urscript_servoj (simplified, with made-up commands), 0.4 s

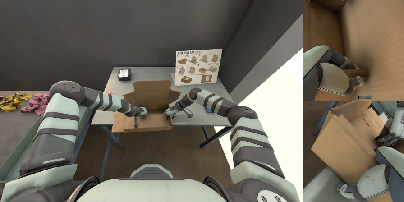R joints 77 35 85 73 58 -26 -142, 480 -135 802, -9 -2 -100, -7 100 -2, 26, tips 12 20 104, 17 58 105, 4 59 105, -10 59 102. L joints 102 18 38 100 15 19 -77, 507 75 795, 17 22 -96, -55 83 10, 0, tips 14 -30 104, 16 -40 104, 5 -39 104, -11 -38 101. Torso joints 738. Base. Head 0 52. Camera 124 1 1465, 62 0 -79, 0 -100 0
right: servoj([1.3370, 0.6095, 1.4813, 1.2681, 1.0051, -0.4515, -2.4803])
right: rq_move(172)
right: set_thumb([0.012, 0.020, 0.104])
right: set_index([0.017, 0.058, 0.105])
right: set_middle([0.004, 0.059, 0.105])
right: set_ring([-0.010, 0.059, 0.102])
left: servoj([1.7797, 0.3067, 0.6599, 1.7408, 0.2637, 0.3389, -1.3467])
left: rq_move(255)
left: set_thumb([0.014, -0.030, 0.104])
left: set_index([0.016, -0.040, 0.104])
left: set_middle([0.005, -0.039, 0.104])
left: set_ring([-0.011, -0.038, 0.101])
set_torso([0.738])
set_base([0.000, 0.000, 0.0000])
set_head([0.0011, 0.9079])

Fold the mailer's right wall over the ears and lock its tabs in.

right: servoj([1.3175, 0.5855, 1.4582, 1.2054, 0.9970, -0.4759, -2.4996])
right: rq_move(174)
right: set_index([0.018, 0.058, 0.105])
right: set_middle([0.004, 0.058, 0.105])
left: servoj([1.7607, 0.3049, 0.6523, 1.7176, 0.2586, 0.3293, -1.3528])
left: set_thumb([0.018, -0.058, 0.090])
left: set_index([0.017, -0.027, 0.097])
left: set_middle([0.004, -0.032, 0.100])
left: set_ring([-0.010, -0.034, 0.099])
set_torso([0.737])
set_base([0.000, 0.000, -0.0002])
